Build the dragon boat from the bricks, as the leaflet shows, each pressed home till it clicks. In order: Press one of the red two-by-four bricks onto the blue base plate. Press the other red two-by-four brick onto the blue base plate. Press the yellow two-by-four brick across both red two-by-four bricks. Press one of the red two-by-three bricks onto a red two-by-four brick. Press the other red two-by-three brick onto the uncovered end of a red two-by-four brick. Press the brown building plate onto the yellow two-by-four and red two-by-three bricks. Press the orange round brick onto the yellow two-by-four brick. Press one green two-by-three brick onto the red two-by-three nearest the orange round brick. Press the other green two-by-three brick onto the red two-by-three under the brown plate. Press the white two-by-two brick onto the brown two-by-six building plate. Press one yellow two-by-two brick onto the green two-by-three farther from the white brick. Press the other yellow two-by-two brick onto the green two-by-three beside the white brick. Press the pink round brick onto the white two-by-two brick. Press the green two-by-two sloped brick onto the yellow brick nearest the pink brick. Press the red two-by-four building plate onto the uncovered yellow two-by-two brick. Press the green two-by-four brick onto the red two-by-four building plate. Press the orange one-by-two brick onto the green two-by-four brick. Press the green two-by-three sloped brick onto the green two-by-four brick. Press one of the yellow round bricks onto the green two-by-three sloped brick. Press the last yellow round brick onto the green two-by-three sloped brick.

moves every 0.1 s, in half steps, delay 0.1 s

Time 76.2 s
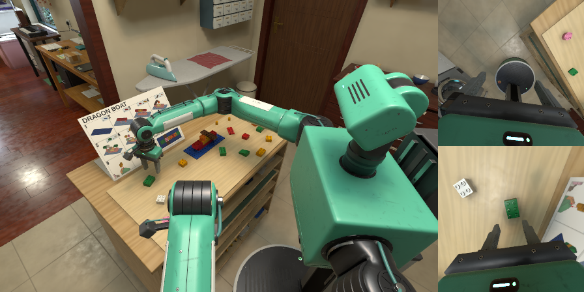C541 R431682418501600500406500533050e511624471 L492638308500600500498500600110e500604219

R494524491
R500510500
hold
hold
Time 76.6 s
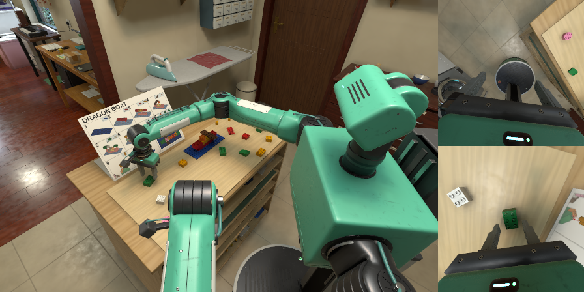C541 R429687416500600500405500532050e508626467 L492637308500600500498500600110e500604219

hold
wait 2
R504498503
hold
hold
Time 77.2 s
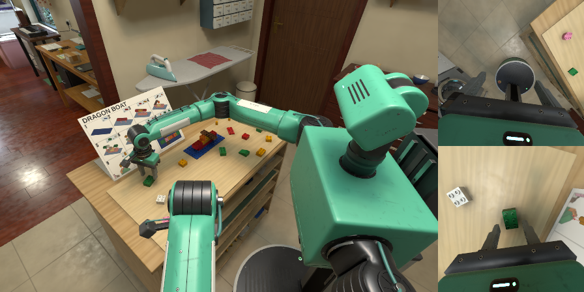C541 R429687416500600500405500532050e508626467 L492637308500600500498500600110e500604219

hold
R502506500
R502516502
R502524502
R502524500
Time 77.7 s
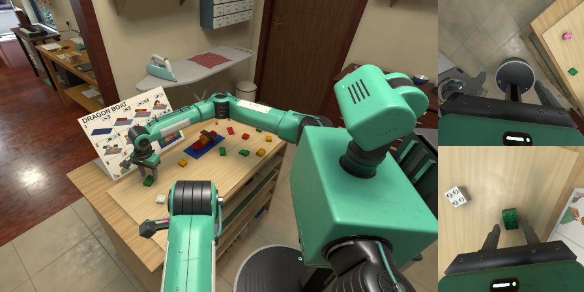C541 R429689417500600500405500532050e508627467 L492637308500600500498500600110e500604219

R502516500
R502508500
hold
hold
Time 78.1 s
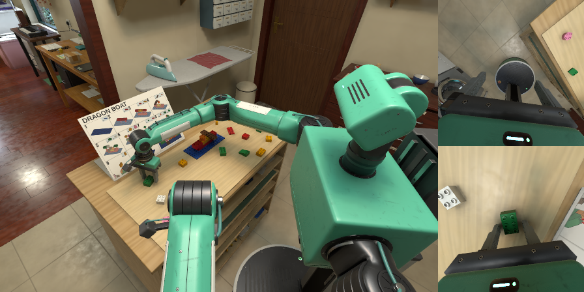C541 R429693417500600500405500532050e508630467 L492637308500600500498500600110e500604219

R502498498500500500471
hold
R502498500
hold
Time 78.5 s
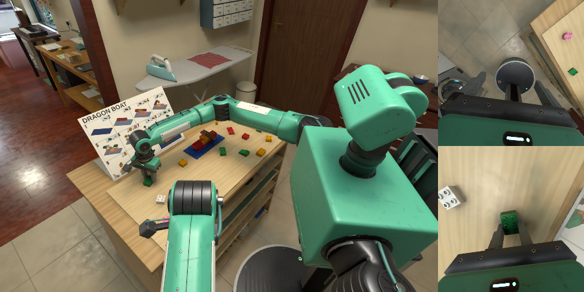C541 R429693417500600500405500532030e508630467 L492637308500600500498500600110e500604219

hold
hold
R509480506500502500500
R519464518500504500500
R539462542500510500500
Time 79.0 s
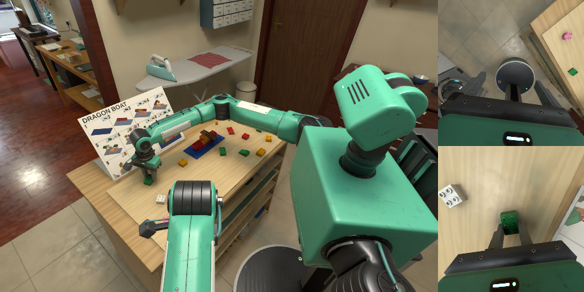C541 R430691418500600500405500533030e508629468 L492638308500600500498500600110e500604219

R559468565500514500500e553482561
R568474577500514500500e564480568
R572476578500514498500
R571478575500514498500
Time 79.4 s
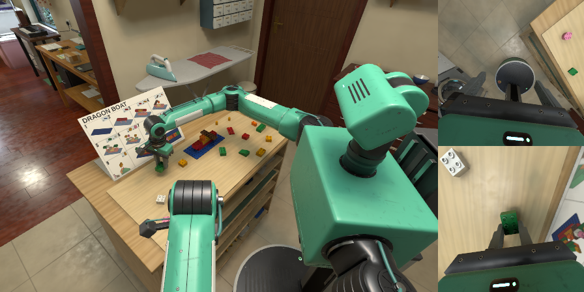C541 R443684432499600500409499542030e520625481 L492637308500600500498500600110e500604219

R570476577500514500500
R572476578500516500500
R572476578498516498500
R569476575498514498500
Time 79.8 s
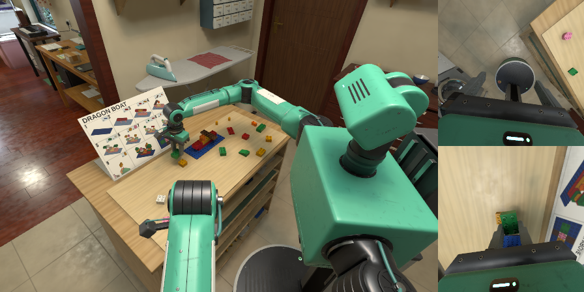C541 R459679449499600500415499552030e538623494 L492637308500600500498500600110e500604219

R567478574500514498500
R564482568500514500500
R557490560500512500500
R537508538500508498500
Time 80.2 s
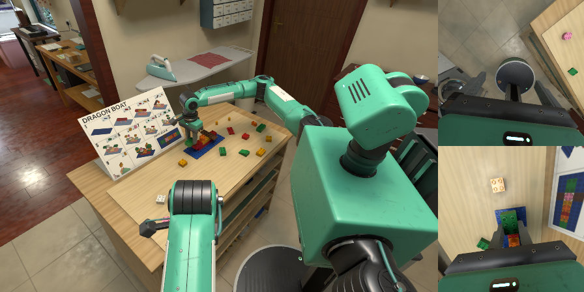C541 R473675465499600500421500561030e557621502 L492637308500600500498500600110e500604219

R517524516
R504524503502502500500
R500516500
R502510498
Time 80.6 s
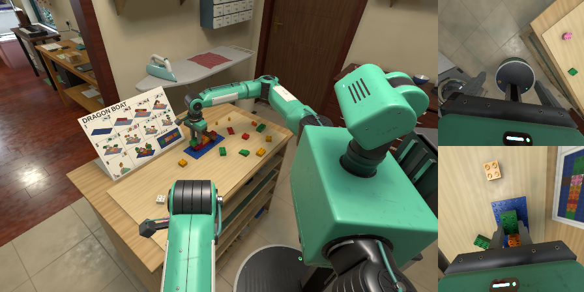C541 R476680469500600500423500563030e563622504 L492638308500600500498500600110e500604219

R502506498
Re492494498
hold
hold
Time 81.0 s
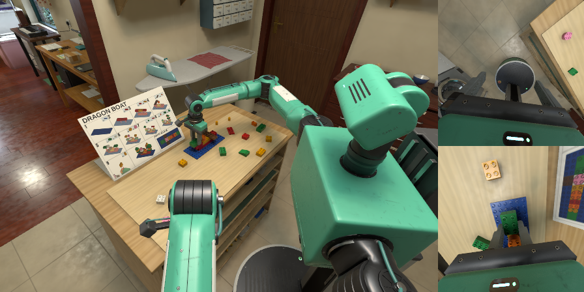C541 R477681469500600500423500563030e563622504 L492637308500600500498500600110e500604219

hold
hold
R502512498
R502522498
hold
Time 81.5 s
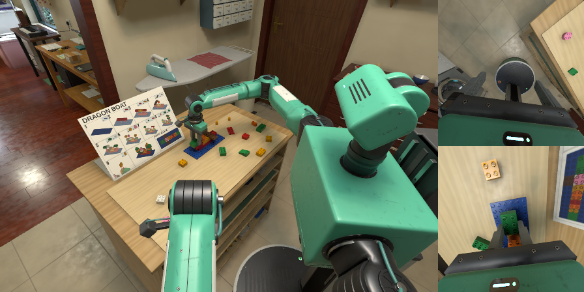C541 R477682469499600500423499563030e563622504 L492637308500600500498500600110e500604219

R502516498
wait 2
R504508499
R504502501500500500515
R504500501500500500513
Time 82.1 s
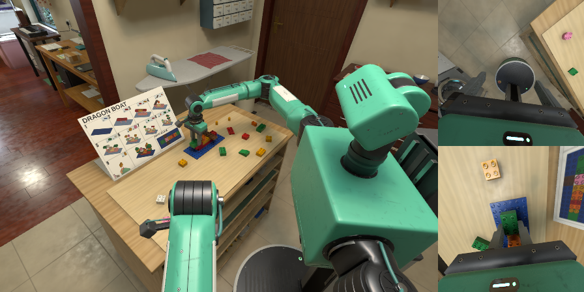C541 R477682469499600500423499563030e563622504 L492638308500600500498500600110e500604219

hold
hold
R501494496
R500480498
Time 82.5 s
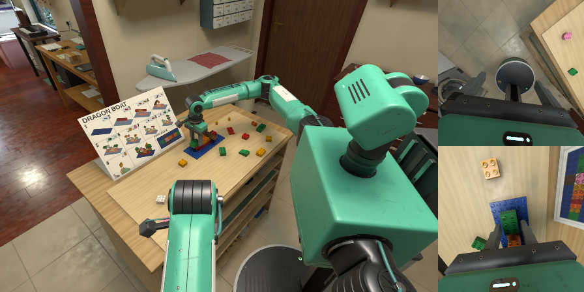C541 R477682470500600500423499563043e563622504 L492637308500600500498500600110e500604219

R502460498500498500506
R515444497500490500500
R530440494500478500500
R557472491500462500500
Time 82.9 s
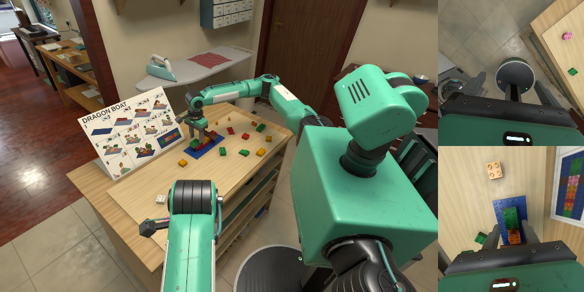C541 R478675469500600500421499561049e564621504 L492637308500600500498500600110e500604219

R580512485500450500500
R589530485500444500500
R589534485500442498500
R587536485498442498500
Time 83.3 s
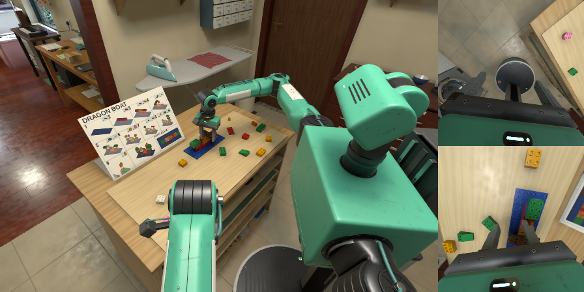C541 R493675467499600501404499529049e578620506 L492637308500600500498500600110e500604219

R580536485498446500500
R555538490500460500500
R525536495500478500500
R509524496500490500500
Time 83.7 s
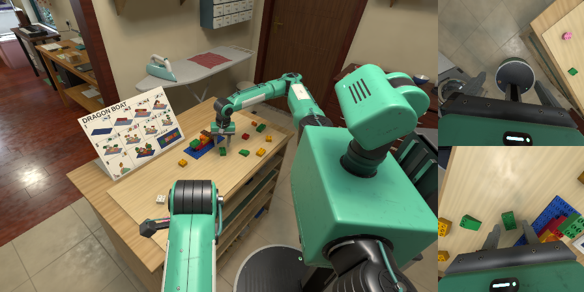C541 R509684464500600500400500490049e591620507 L492637308500600500498500600110e500604219

R502510498
hold
hold
hold
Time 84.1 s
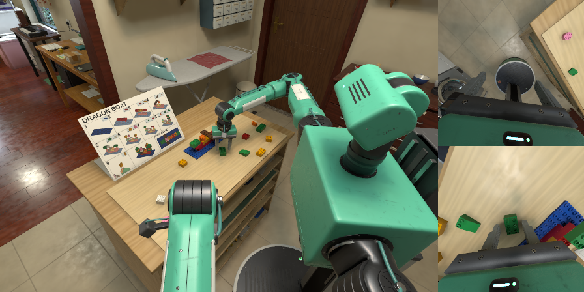C541 R510687464500600500401500486049e592620507 L492637308500600500498500600110e500604219

hold
hold
hold
R501498496
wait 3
R500506498
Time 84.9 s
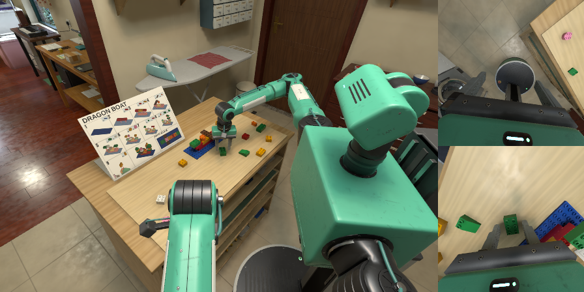C541 R510687464500600500401500486049e592620507 L492637308500600500498500600110e500604219

R500514498
R500522498
R500524498500500500500
R502518498
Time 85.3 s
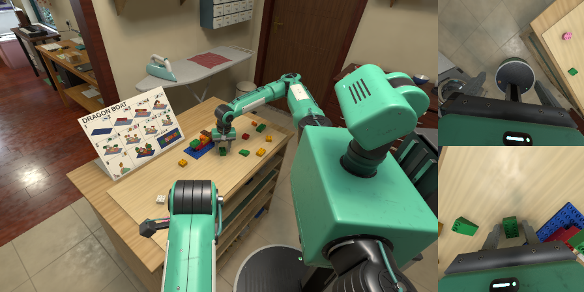C541 R510691464500600500401500486049e591620507 L492637308500600500498500600110e500604219

R502508498
hold
hold
R502498500500500500471
hold
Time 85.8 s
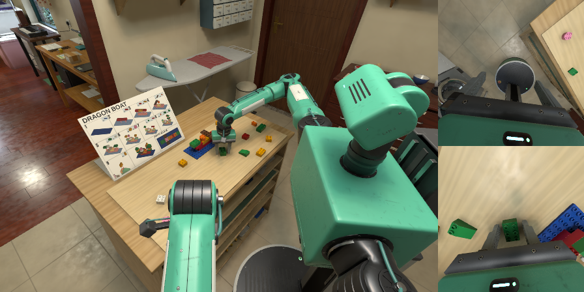C541 R510693464500600500401500486049e590620507 L492637308500600500498500600110e500604219

hold
hold
hold
hold
R500480498500506500500
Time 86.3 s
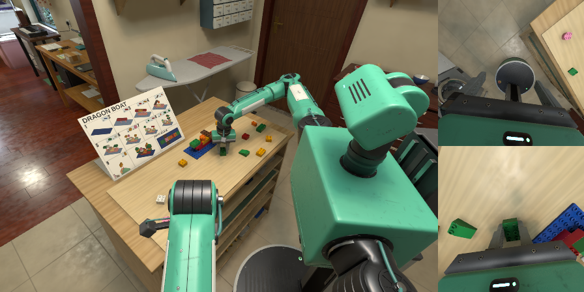C541 R510693464500600500401500486030e590620507 L492637308500600500498500600110e500604219

R500458502500514500500
R495436513500530500500
R488426530500544500500
R477436553500550500500
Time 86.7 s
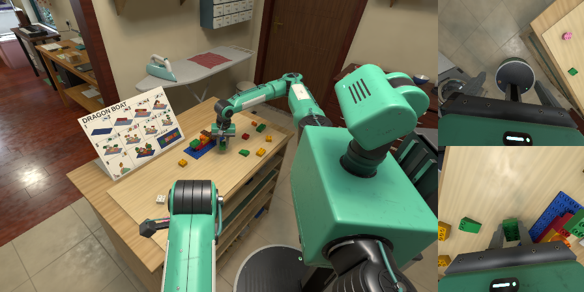C541 R509683466500600500400500503030e592620507 L492637308500600500498500600110e500604219

R470454571500550500500
R466474581500550500500
R465488585502550500500
R468498577502546498500
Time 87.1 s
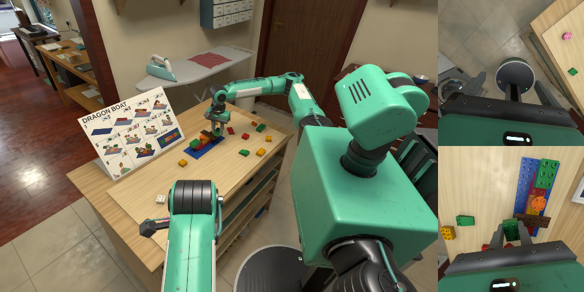C541 R502675483500600499409500541030e592619507 L492637308500600500498500600110e500604219

R475506562502538500500
R485516536502524500500
R495524513502512500500
R498522500
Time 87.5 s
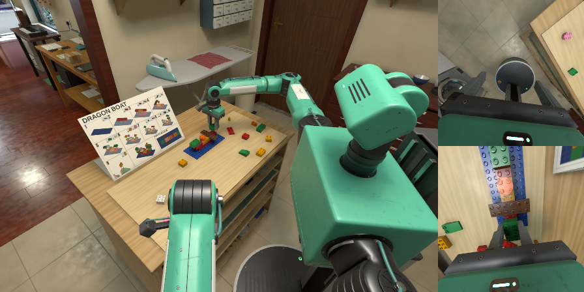C541 R497677494500600500422500562030e589619507 L492637308500600500498500600110e500604219

R497516493
R499510494500500500500
R501506496
R500502498
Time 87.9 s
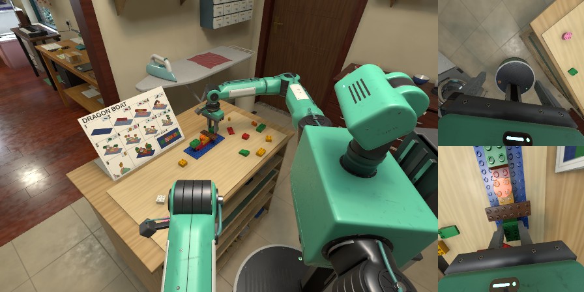C541 R496681494500600500422500563030e588620507 L492637308500600500498500600110e500604219

hold
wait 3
R502510498
R502520498
R502520498
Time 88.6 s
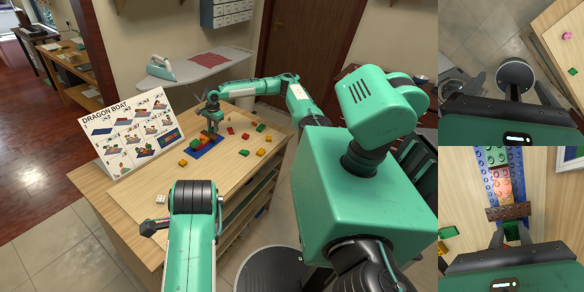C541 R496682494500600500422500563030e588620507 L492637308500600500498500600110e500604219

hold
hold
hold
R502508498
R502502498500500500515
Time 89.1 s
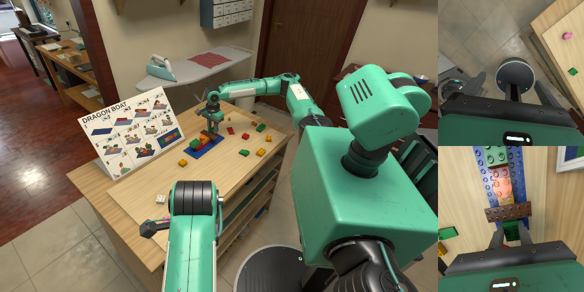C541 R496682494500600500422500563030e588620507 L492638308500600500498500600110e500604219

R502500498500500500513
hold
hold
R503490496
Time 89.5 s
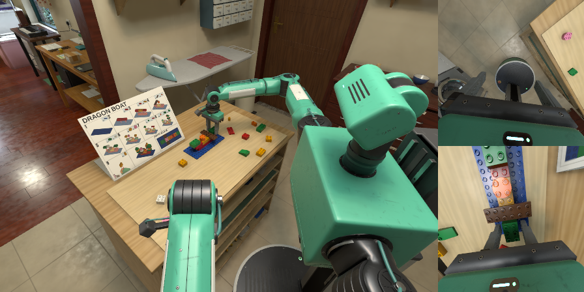C541 R496683494500600500422500563043e588620507 L492637308500600500498500600110e500604219

R500472498
R499454494500500500506
R491446474500496500500
R477448451500490500500
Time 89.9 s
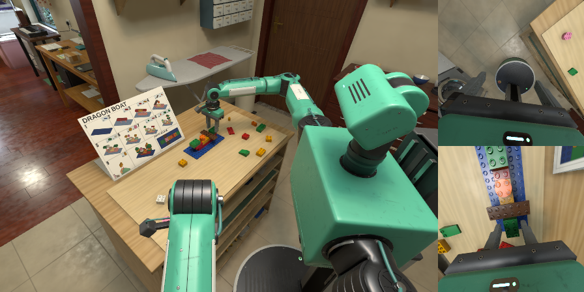C541 R496677493500600500422500563044e588620507 L492637308500600500498500600110e500604219

R466470426500486500500
R461498411500486500500
R458508404500484500500
R458508404500484500500
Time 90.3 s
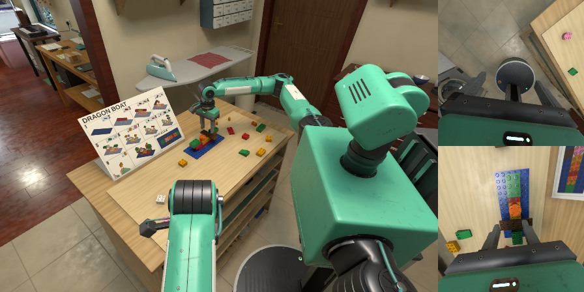C541 R489671479500600500417500555049e578621506 L492637308500600500498500600110e500604219

R456510404500484500500e414508483
R456510404500484500500
R458508404500484500500
R458510402500484500500
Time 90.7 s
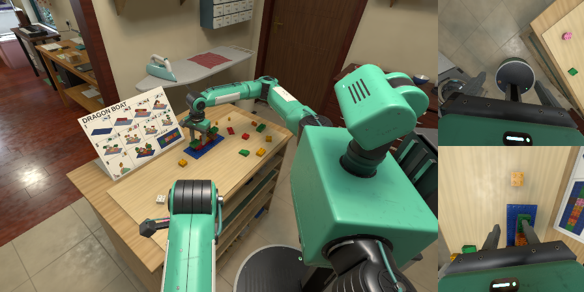C541 R479674458500600500410500545049e560624503 L492637308500600500498500600110e500604219

R458510404500484502500
R458508404500484502500
R458508404500484500500e414508452
R457508406500486500500e415504446
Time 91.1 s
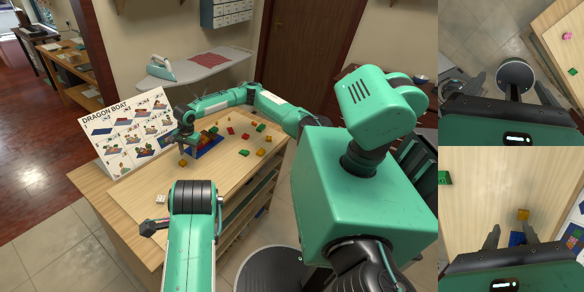C541 R469676436500600500406500533049e540627495 L492637308500600500498500600110e500604219

R456508404500486502500e419508443
R456510404500484502500
R457510406500484500500
R458510404498484500500
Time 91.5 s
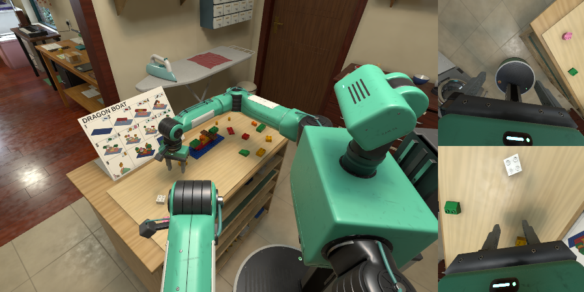C541 R458679415500600501402500522049e522629482 L492637308500600500498500600110e500604219

R458510404498484502500
R460514413500484502500e441504427
R473526440500488502500
R486532469500494502500
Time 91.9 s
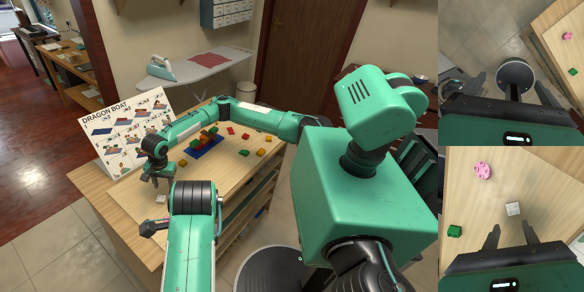C541 R448682394501600500400501510049e507631466 L492638308500600500498500600110e500604219

R496524489
hold
R502500500
R502500500
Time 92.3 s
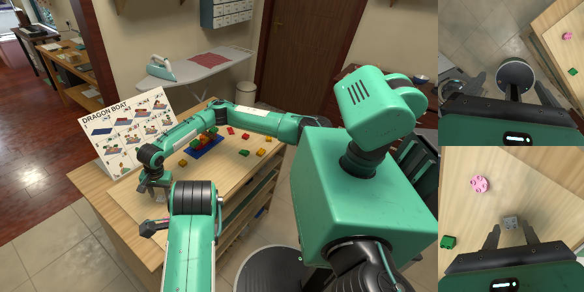C541 R446687390500600500400500507049e505633462 L492637308500600500498500600110e500604219

hold
hold
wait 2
R502496502
R504498503
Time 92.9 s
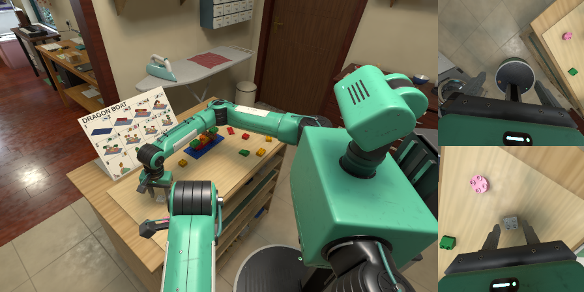C541 R446687390500600500400500507049e505633462 L492637308500600500498500600110e500604219

hold
hold
hold
R502506502
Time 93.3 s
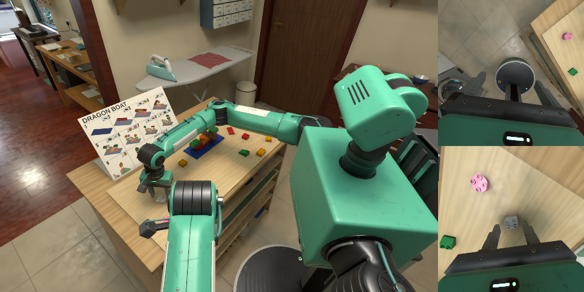C541 R447687390500600500400500507049e505633463 L492637308500600500498500600110e500604219

R502514502
R502520500
R502522500
R502518500
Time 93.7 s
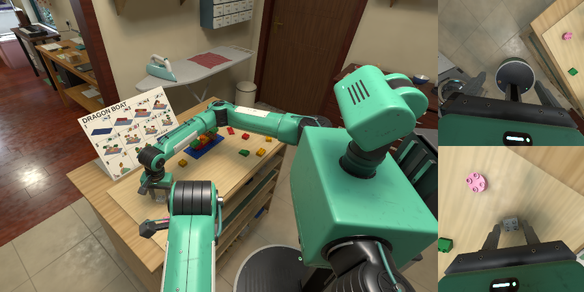C541 R447690390500600500400500507049e505635463 L492637308500600500498500600110e500604219

R502510500
hold
hold
R502498500500498500471
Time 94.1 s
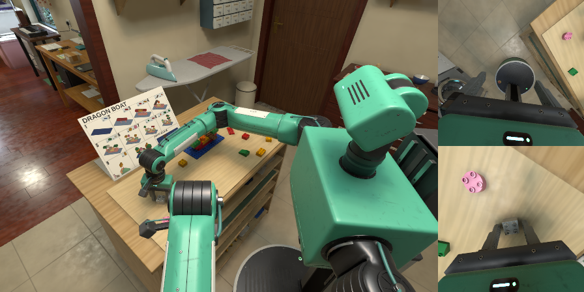C541 R447693390500600500400500507049e506636462 L492637308500600500498500600110e500604219

hold
R502498500500500500500
hold
hold
hold
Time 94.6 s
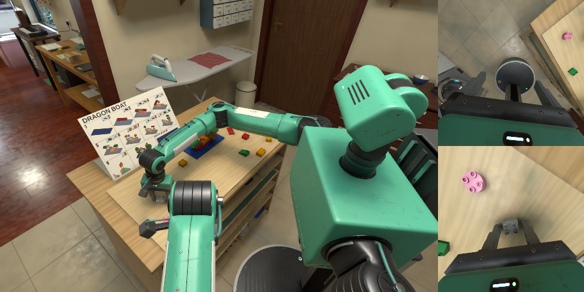C541 R447693390500600500400500506049e506636462 L492637308500600500498500600110e500604219

hold
hold
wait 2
R506480509500502500500
R513462525500506500500
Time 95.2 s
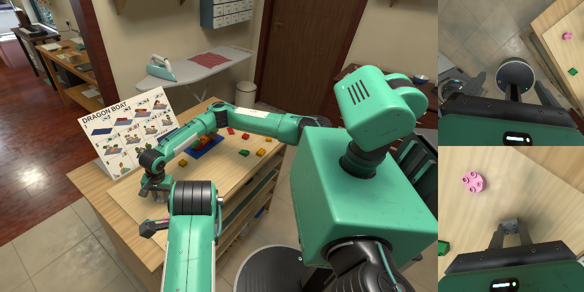C541 R447693390500600500400500506030e506636462 L492637308500600500498500600110e500604219

R528460556500512500500
R539470583500516500500
R545474594500516500500e563482574
R546476597500516500500
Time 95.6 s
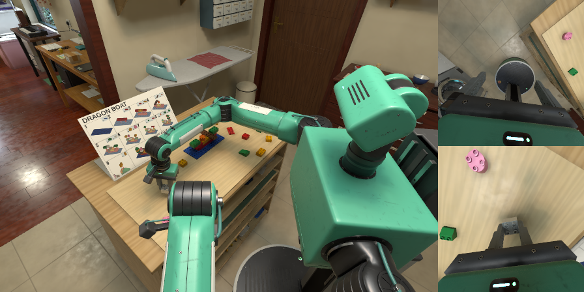C541 R452686402500600500401500515030e513633472 L492638308500600500498500600110e500604219

R546476595500518498500
R546478595500518498500
R544478596500516500500
R544478596500516500500
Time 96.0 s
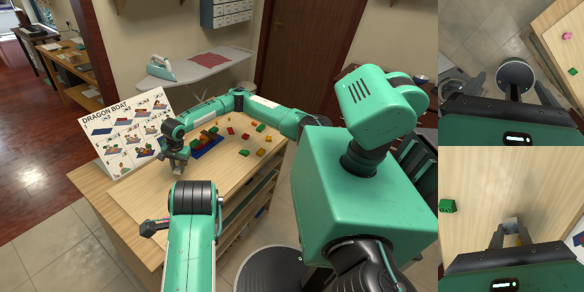C541 R462681423500600500404500528030e529629488 L492638308500600500498500600110e500604219

R545476594500518498500
R546476597500518498500e578480540
R546476597500516500500e580476536
R545476594500516500500
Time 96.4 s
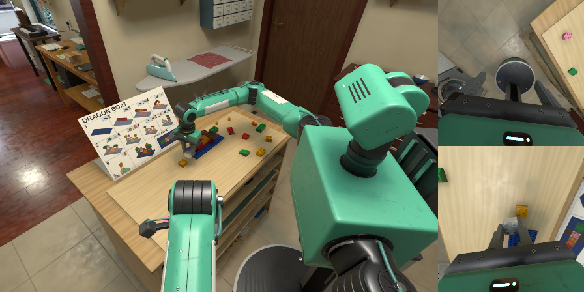C541 R472676445500600500408500540030e548626499 L492637308500600500498500600110e500604219

R545478594502518500500
R545478594502518500500
R545478594500516498500
R545482594500516498500
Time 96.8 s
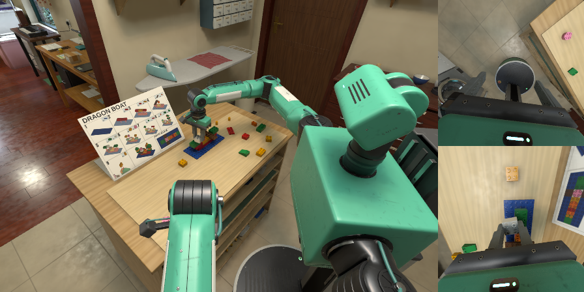C541 R480672464499600500414499550030e567622505 L492637308500600500498500600110e500604219

R541502583502516500500
R533522568502514500500
R519532538500510500500
R508534512500506500500
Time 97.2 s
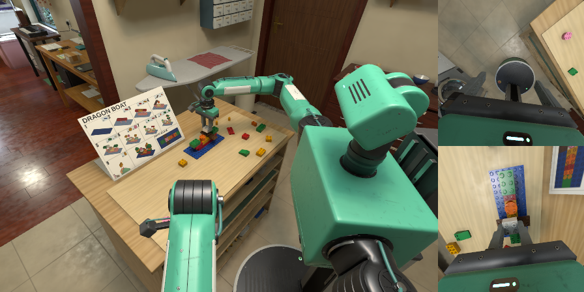C541 R490672485500600500421500561030e581621507 L492637308500600500498500600110e500604219

R504528503
R505518503
R505510503
R502504498
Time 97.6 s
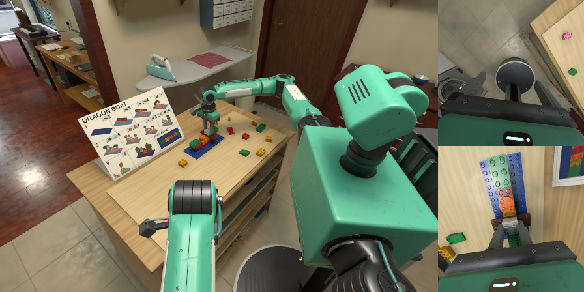C541 R491679488500600500423500564030e583621507 L492637308500600500498500600110e500604219

hold
hold
hold
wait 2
R502512498
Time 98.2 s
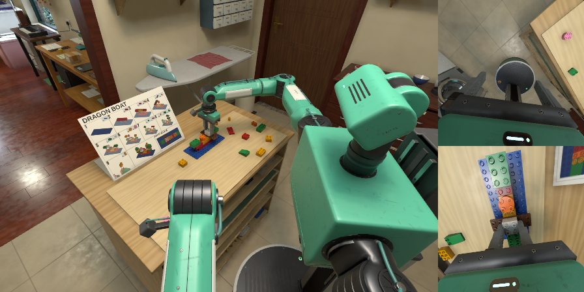C541 R492679488500600500423500564030e583621507 L492637308500600500498500600110e500604219

R502522498
R502518498
hold
hold
